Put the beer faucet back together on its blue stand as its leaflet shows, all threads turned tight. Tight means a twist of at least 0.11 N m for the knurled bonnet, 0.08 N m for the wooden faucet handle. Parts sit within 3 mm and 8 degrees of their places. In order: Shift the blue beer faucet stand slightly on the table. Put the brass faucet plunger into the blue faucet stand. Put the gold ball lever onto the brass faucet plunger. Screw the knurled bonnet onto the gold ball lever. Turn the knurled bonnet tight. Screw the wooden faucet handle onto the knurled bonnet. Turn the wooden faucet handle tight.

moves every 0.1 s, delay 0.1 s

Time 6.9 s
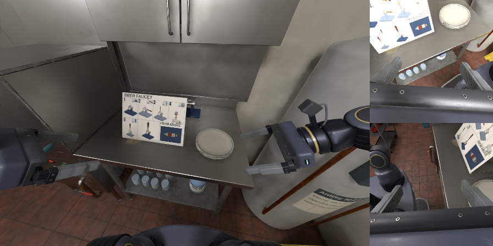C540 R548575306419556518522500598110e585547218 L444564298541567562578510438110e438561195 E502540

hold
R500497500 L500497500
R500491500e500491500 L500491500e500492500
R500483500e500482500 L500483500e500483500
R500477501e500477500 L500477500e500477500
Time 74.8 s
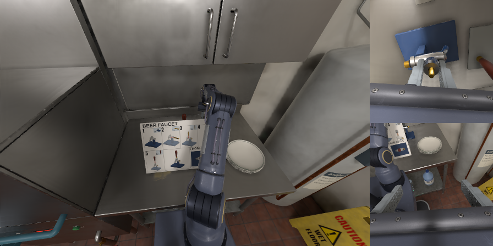C542 R588574197508556583600500491110e506546150 L542647422500600500405500530026e539568346 E584542

L500499500500559500500
L500499500500560500500
L500499500500560500500
L500499500500560500500
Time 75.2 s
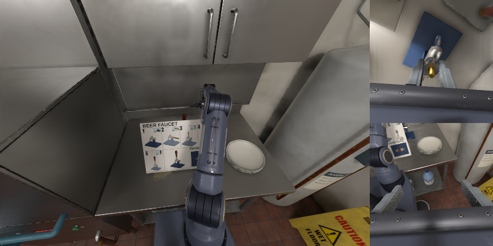C542 R588574197508556583600500491110e506546150 L541648422500600500461500592026e535567347 E584542

L500499500500559500500
L500499500500559500500
L500499500500560500500
L500499499500559500500
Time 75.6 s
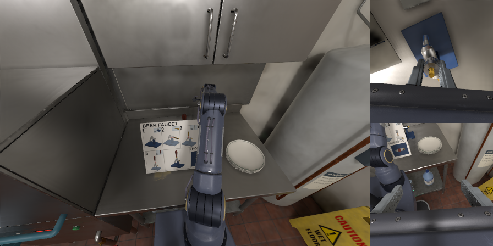C542 R588574197508556583600500491110e506546150 L542648422500600500545500589026e531567347 E584542

L500499499500559500500
L500499499500556500500
L500499499500535500500
hold
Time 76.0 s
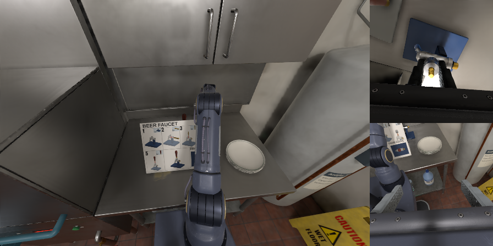C542 R588574197508556583600500491110e506546150 L542648422500600500597500525026e528567348 E584542

L499499499500502500500
hold
hold
L500499499500500500510
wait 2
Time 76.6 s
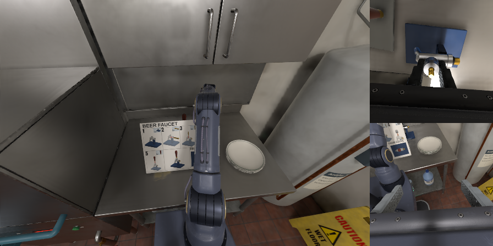C542 R588574197508556583600500491110e506546150 L542648422500600500599500514026e527567348 E584542

hold
L499499499500496500500
L499499499500476500500
L500499499500454500500
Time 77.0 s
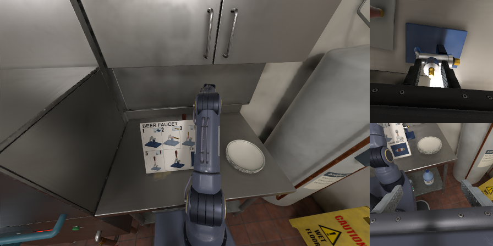C542 R588574197508556583600500491110e506546150 L541648422500600500598500519036e528567348 E584542

L500499499500443500500
L500499499500441500500
L500499499500440500500
L500499499500440500500
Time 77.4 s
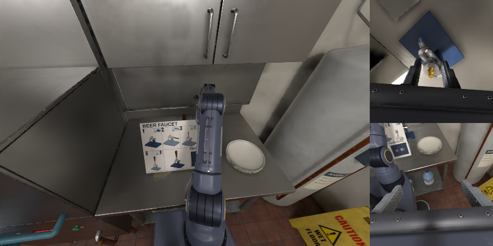C542 R588574197508556583600500491110e506546150 L541648422500600500553500585036e530567347 E584542

L500499499500440500500
L499499499500441500500
L500499499500441500500
L500499499500440500500
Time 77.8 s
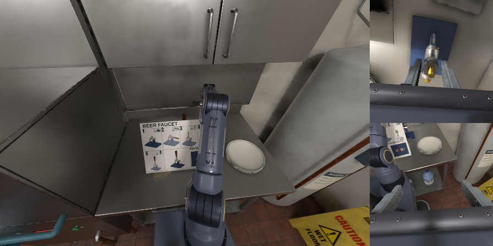C542 R588574197508556583600500491110e506546150 L541648422500600500470500595036e534567347 E584542

L500499499500440500500
L499499498500441500500
L499499498500441500500
L500499499500440500500e513503499
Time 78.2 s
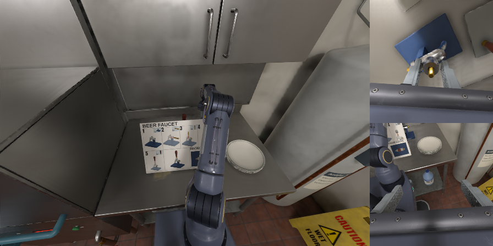C542 R588574197508556583600500491110e506546150 L541648422500600500408500539036e538568346 E584542

L500499499500440500500
L500499499500441500500
L499499499500441500500
L499499499500440500500
